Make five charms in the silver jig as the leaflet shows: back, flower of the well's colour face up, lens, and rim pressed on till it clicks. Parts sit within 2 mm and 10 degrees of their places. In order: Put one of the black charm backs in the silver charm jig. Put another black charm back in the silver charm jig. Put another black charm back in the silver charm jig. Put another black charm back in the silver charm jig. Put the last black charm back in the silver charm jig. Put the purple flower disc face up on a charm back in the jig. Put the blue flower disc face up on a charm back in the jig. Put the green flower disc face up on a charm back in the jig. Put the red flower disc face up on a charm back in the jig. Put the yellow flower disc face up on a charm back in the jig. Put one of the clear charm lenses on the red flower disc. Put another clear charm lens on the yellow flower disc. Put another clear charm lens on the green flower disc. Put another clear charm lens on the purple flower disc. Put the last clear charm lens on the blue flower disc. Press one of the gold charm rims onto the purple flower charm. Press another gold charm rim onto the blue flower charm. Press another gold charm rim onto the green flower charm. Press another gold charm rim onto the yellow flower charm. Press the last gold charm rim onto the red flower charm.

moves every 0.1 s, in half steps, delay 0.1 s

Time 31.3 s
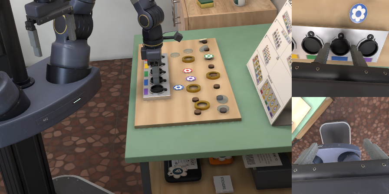C529 R429618528500600500438500422110e365558573 L492691610500600500496500400054e461564634

hold
hold
L503484500
L514470504500498500494
L545470511500496500500
L578482516500494500500
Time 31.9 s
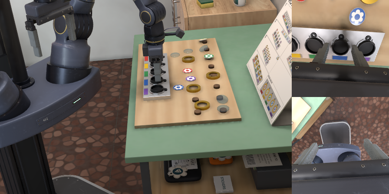C529 R429618528500600500438500422110e365558573 L497686611500600500498500400054e460564636

L598494520500492500500
L604502520500490500500
L585514518499490499500
L563522514499492499500
L534522508
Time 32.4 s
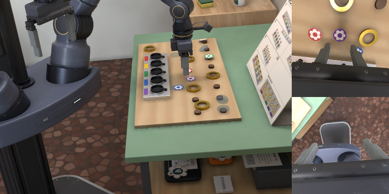C529 R429618528500600500438500422110e365558573 L521688616499600500506500400048e472571633

L511518503501498499500
L500508500
L497502500
hold
hold
L497506500
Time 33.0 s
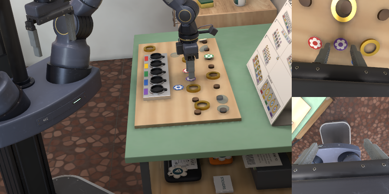C529 R429618528500600500438500422110e365558573 L522691616500600500507500400048e474573631

L497516500
L497518500
L497514500499500499485
L497508500
L497504500
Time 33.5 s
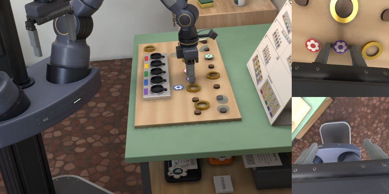C529 R429618528500600500438500422110e365558573 L522695616500600500507500400048e477574631

L499500499
hold
hold
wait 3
L497486500
L493472495
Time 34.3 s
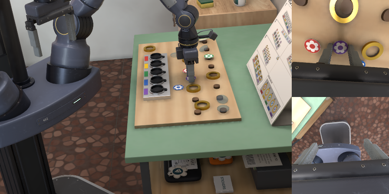C529 R429618528500600500438500422110e365558573 L522695616500600500507500400037e476574631

L481458488500502500500
L466452477500504503500
L448460463500504503500
L435472454499504501500
L427486448499506501500
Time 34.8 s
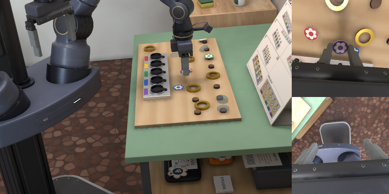C529 R429618528500600500438500422110e365558573 L514685610499600499504500400037e466567632

L427494448497506503500
L431500449497506503500
L435504454496506501500
L445508463
L459512472499504501500
